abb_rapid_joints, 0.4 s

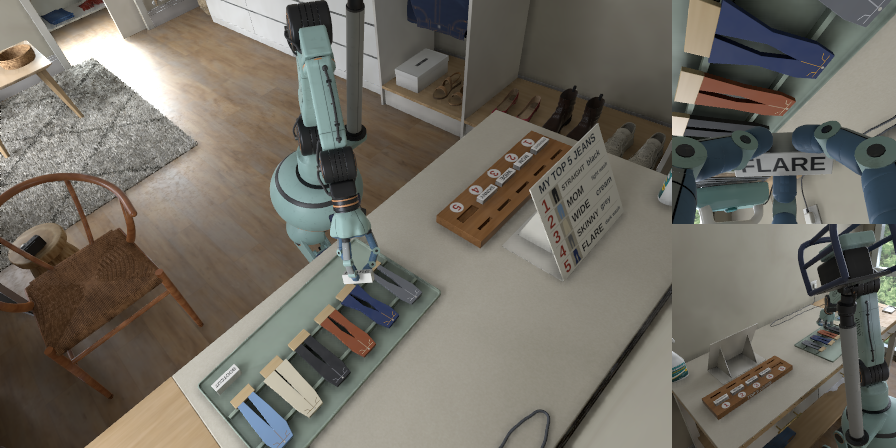R joints 32 -2 121 6 18 -37, 409 -264 150, 45 -33 -83, 89 12 44, 23, tips 0 -18 145, 15 6 145, -21 12 147. Torso joints 189. Base. Camera 912 -621 1001, -57 37 -74, 67 73 -15
MoveAbsJ [31.7,-2.1,120.9,6.3,18.2,-37.3], vmax, fine, tool0;
g_MoveTo 23.0;
Set_thumb [0.0,-17.8,145.1];
Set_index [15.4,6.4,144.7];
Set_middle [-20.6,12.5,146.9];
Set_torso [189.0];
Set_base [0.0,0.0,0.0];

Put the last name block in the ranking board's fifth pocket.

MoveAbsJ [25.8,-4.8,124.1,5.8,13.3,-15.8], vmax, fine, tool0;
g_MoveTo 8.2;
Set_thumb [0.0,-15.1,144.4];
Set_index [10.7,6.8,143.0];
Set_middle [-11.6,5.5,142.9];
Set_base [-0.1,-0.1,0.0];
